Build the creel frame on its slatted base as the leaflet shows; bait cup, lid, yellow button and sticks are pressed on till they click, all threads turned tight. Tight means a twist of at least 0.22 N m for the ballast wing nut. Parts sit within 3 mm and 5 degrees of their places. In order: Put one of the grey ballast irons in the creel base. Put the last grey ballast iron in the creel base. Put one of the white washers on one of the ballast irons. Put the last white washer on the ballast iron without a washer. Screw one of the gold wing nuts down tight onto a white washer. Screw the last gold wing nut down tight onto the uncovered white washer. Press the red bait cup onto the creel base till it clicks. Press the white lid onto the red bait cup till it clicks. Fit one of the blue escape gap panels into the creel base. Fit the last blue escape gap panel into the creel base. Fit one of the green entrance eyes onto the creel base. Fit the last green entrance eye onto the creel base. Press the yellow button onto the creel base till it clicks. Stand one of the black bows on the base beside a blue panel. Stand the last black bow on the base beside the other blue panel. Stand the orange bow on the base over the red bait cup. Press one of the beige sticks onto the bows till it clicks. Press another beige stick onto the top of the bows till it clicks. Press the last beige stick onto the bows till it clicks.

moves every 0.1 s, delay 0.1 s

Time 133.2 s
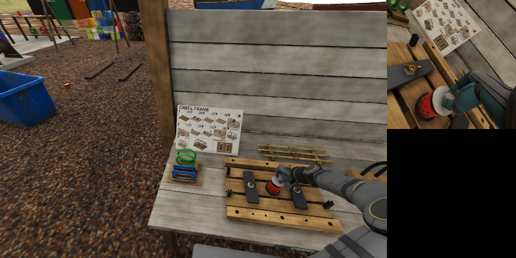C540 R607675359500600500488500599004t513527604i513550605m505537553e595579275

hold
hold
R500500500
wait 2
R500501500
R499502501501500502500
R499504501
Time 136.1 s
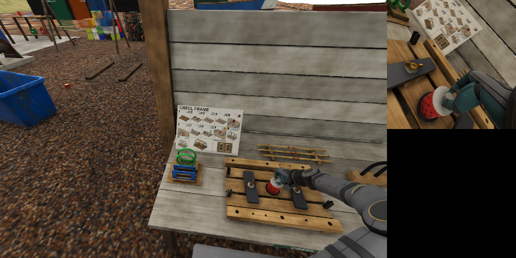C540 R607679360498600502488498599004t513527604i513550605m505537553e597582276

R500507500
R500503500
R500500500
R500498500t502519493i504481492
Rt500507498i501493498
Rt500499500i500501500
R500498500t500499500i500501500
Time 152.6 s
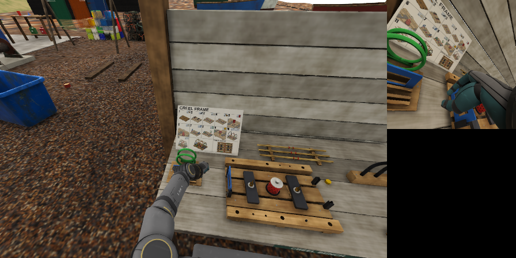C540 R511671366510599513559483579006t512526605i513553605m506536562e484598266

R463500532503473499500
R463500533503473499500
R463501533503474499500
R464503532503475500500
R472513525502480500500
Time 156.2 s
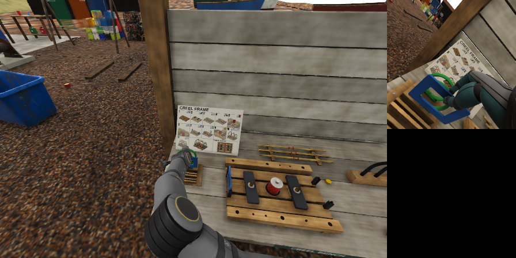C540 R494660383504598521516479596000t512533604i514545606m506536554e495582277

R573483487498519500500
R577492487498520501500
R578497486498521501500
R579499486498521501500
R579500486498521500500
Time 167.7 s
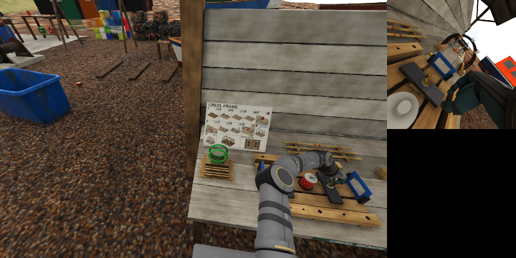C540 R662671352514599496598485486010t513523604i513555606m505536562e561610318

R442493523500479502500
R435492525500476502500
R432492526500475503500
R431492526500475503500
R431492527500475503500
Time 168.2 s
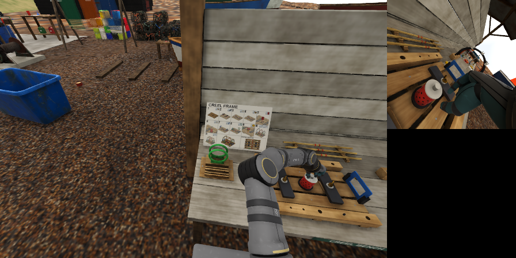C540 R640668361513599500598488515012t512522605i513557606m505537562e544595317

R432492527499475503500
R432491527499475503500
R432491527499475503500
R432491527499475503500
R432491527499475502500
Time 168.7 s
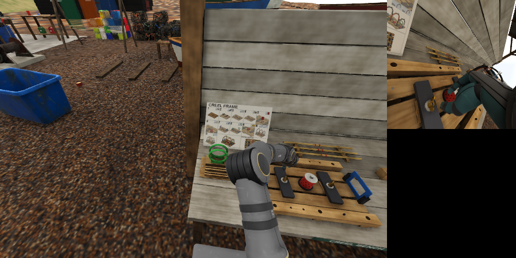C540 R613665372509600503588491547012t512522605i513557606m505537562e534582310

R432491527499475502500
R432491527499475502500
R432491528499475503500
R432491528499475503500
R432491528498475503500
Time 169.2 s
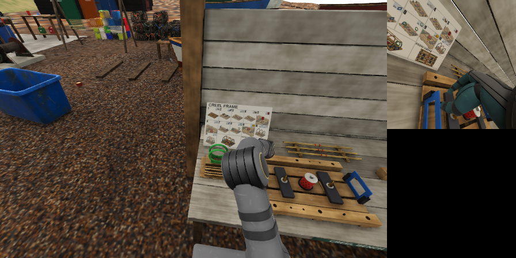C540 R586661383505600504568494573012t512522605i513557606m505537562e531575303

R433491527498475502500
R433491527498476502500e495498497
R433491527498476502500
R432491528498475502500
R432493528498475502500
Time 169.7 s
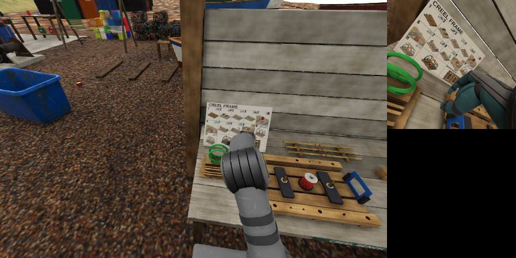C540 R560658393502600502540498592012t512522605i513557606m505537562e529574302

R436496526499476501500
R451508520499482501500
R469519513500488501500
R486521506
R495516502
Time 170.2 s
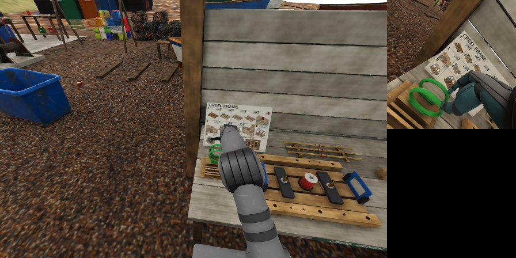C540 R539660401500600500515500599012t512522605i513557606m505537562e529579306

hold
R500503500
hold
hold
R501500500
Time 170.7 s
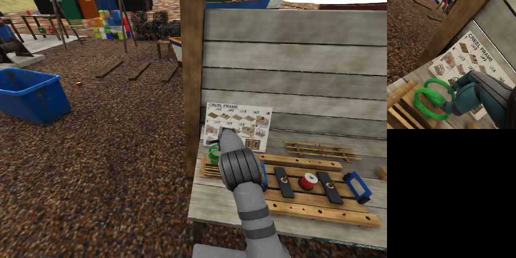C540 R538663402500600500514500599012t512522605i513557606m505537562e529580306

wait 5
R501499500
hold
hold
R502508499499500500500
R502516499t500503500i499496500
R502518499t500506500i500494500
Ri500494500
Rt500505500i501493500
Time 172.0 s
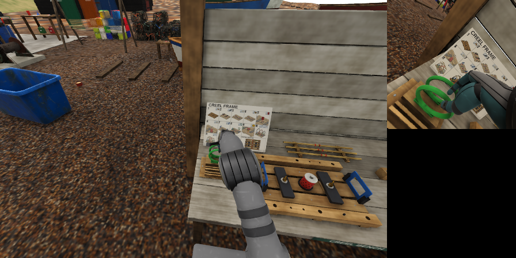C540 R539668402500600500514500599006t513526605i513552606m505537562e530582308

R500501499500499500500t500505500i501493500
Ri501493500
Rt501503499i501495498
R501500500t501507497i501492496m500500498
Rt502512496i502489495m500500497
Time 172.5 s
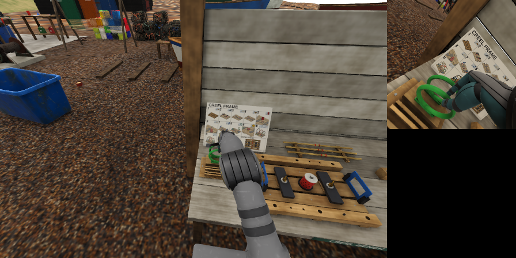C540 R538668401500600499513501599002t513527605i514548606m505537562e530582308

Rt501512496
Rm500500497
R501493500m500500497
R501482500i501489496
R500468500
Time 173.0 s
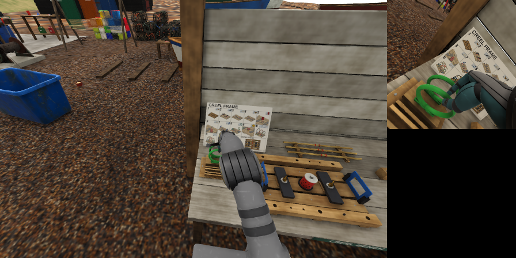C540 R539667401500600499513501599001t513529604i514548606m505537557e530581307

R500457500m500500497
R505448496
R515443488
R529447477m500500498
R544460465
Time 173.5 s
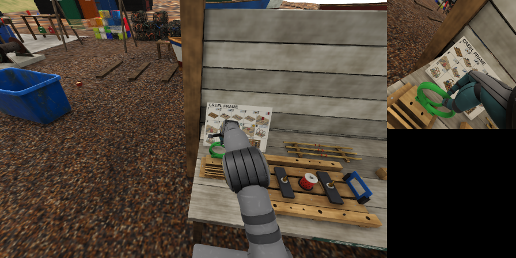C540 R542648399500600500513500599001t513529604i513548605m505537554e532572300

R554475457
R559486452
R561491450
R561493450e527479467
R562494450
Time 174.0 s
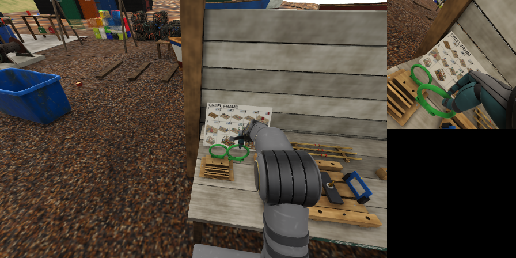C540 R563641381500600500513500599001t513529604i513548605m505537553e543560287

R562495450
R562495450
R562495450
R562494450
R562494450
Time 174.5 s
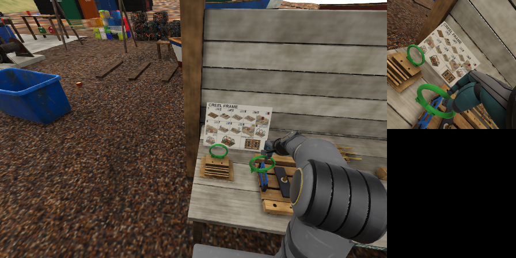C540 R587639362500600500513500599001t513529604i513548605m505537553e552555276

R562495450
R562495450
R562496450
R562499450
R556511455
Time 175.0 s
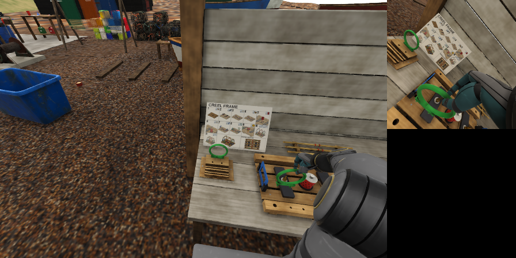C540 R611637343500600500513500599001t513529604i513548605m505537553e557555272

R546528463
R532542475
R518547486
R508541494
R502531498
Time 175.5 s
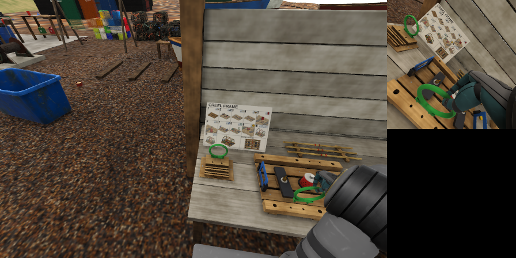C540 R624651332500600500513500599001t513529604i513548605m505537553e566559278

R500521499
R500512500
R500507500
hold
R500502501
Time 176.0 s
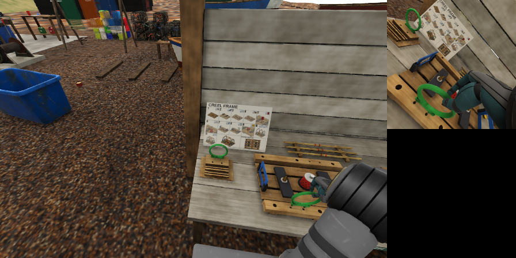C540 R624656332500600500513500599001t513529604i513548605m505537553e568561280

hold
hold
hold
hold
hold
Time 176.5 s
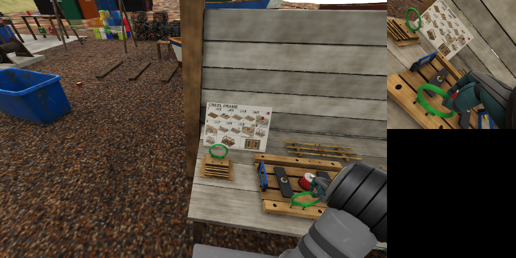C540 R624657332500600500513500599001t513529604i513548605m505537553e569561280

hold
R499500501
hold
hold
hold
R500499500
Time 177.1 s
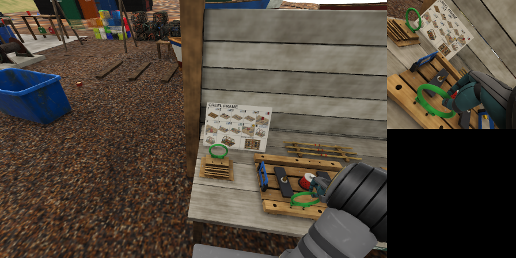C540 R624657332500600500513500599001t513529604i513548605m505537553e568561280

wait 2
R500501501498500500500
R501503501496501500500
R501505501
R501506501497501500500
R500507500
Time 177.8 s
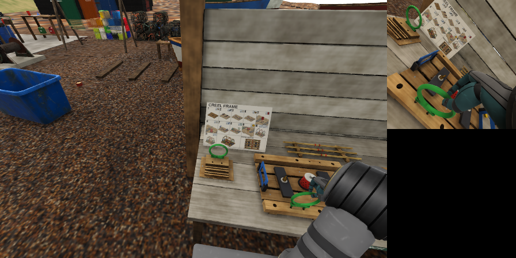C540 R624658332500600496514504599001t513529604i513548605m505537553e569561281

R499507500
R499508500
R500508500
R500508501
R500508501
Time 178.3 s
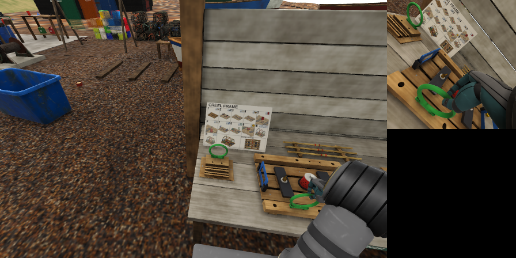C540 R624661332500600495514505599001t513529604i513548605m505537553e570562282

R500507501
R500507500
R500507500
R500506500
R500504500
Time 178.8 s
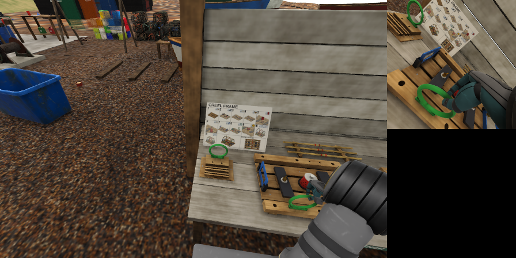C540 R624664332500600496514504599001t513529604i513548605m505537553e571563283

R500500500
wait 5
Rt502510497i502490497m500501499
Rt501505499i501495499
Rt500499500i500500499m500499500
Ri500501500m500499501
Rt500498500i500502500
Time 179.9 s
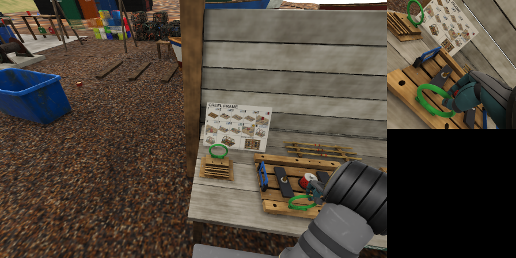C540 R624664332500600495514504599003t513528604i513549606m505537553e571563283

Rt500498500i500502500
R500498501500499500500t500500499i499500500
R499487502t500495500i499506500m500500501
R496476505t500496500i499507500m500500504
R483475517m500500503
R468482530t500498500m500500506
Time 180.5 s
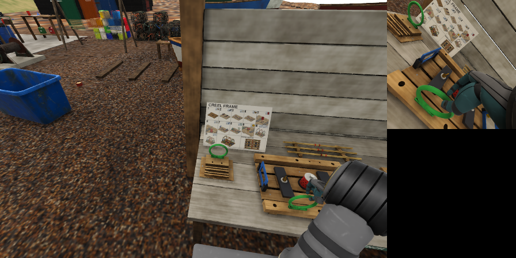C540 R623660333500600496513504599010t512523604i513555606m505537556e568561281

R455491542501500500500
R449496548m500500504
R447498550i500499500
R446499550m500500502
R446499551501500500500
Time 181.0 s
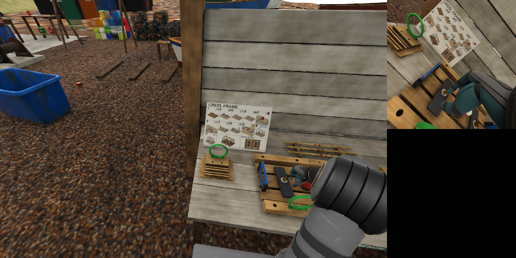C540 R606657349500600496513504599013t512522604i512558606m505536561e560560283

R446499551
R446499550
R446499550501500500500
R446499550
R446499551502500500500
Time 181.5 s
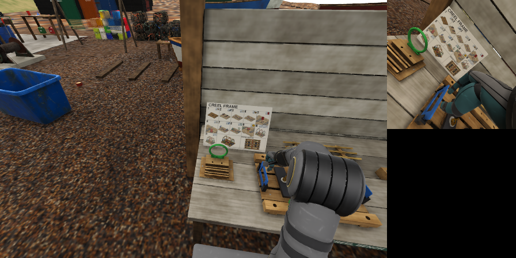C540 R585656369500600497514503599012t512522604i513557606m505536562e552562290

R446499551
R446499550
R447498550e461524526
R447498550501500500500e460528525
R446498550
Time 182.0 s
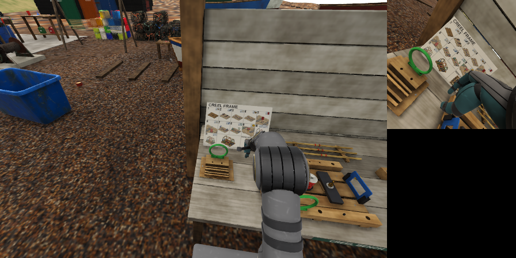C540 R564656388500600498514502599012t512522604i513557606m505536562e539570300

R446499550502500500500
R447501550
R450504547
R462514535
R476523522
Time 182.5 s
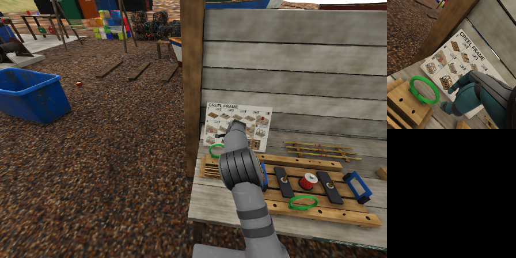C540 R544656407500600499514501599012t512522604i513557606m505536562e528585310

R488523510
R496516504
hold
R501503500
hold
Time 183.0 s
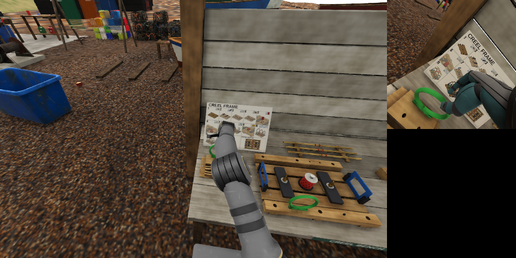C540 R539663411500600500514500599012t512522604i513557606m505536562e527591312

hold
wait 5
R501499499
hold
hold
hold
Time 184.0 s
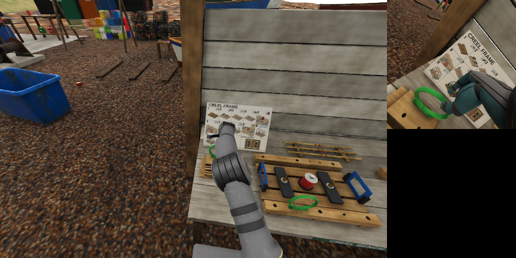C540 R540663411500600500514500599012t512522604i513557606m505536562e527590312

R501508500
R501516500t500502501i500496500
R502517500t500504501i500493500
R501512501t500504500
Rt500506500i501493500
R501502500t500506500i501493500
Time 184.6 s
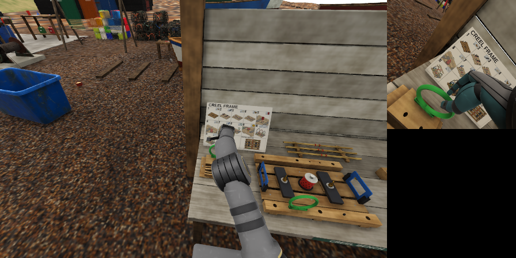C540 R540668411500600500514500599006t512525605i513551606m505536562e527593313

Rt500505500i501493500
Rt501502499i501496498
Rt501506498i502492497m500500499
Rt501511496i502489495m500500497
Rt501512496i502489496
